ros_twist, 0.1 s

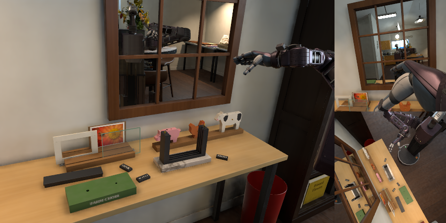R 477 -65 502, 59 58 -56, 80 -50 34, 81, tips 13 -10 103, 18 89 104, 3 90 105, -11 90 102, -24 88 86. Base. Camera -32 830 684, 66 -66 -37, -69 -72 6

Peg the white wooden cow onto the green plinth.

twist: {linear: {x: 0.000, y: 0.000, z: 0.000}, angular: {x: 0.00, y: 0.00, z: 0.00}}
gripper: {position: 0.081}
thumb: {thumb_x: 0.000, thumb_y: 0.000, thumb_z: 0.000}
index: {index_x: 0.000, index_y: 0.000, index_z: 0.000}
middle: {middle_x: 0.000, middle_y: 0.000, middle_z: 0.000}
ring: {ring_x: 0.000, ring_y: 0.000, ring_z: 0.000}
little: {little_x: 0.000, little_y: 0.000, little_z: 0.000}
cmd_vel: {linear: {x: 0.163, y: -0.048}, angular: {z: 0.09}}
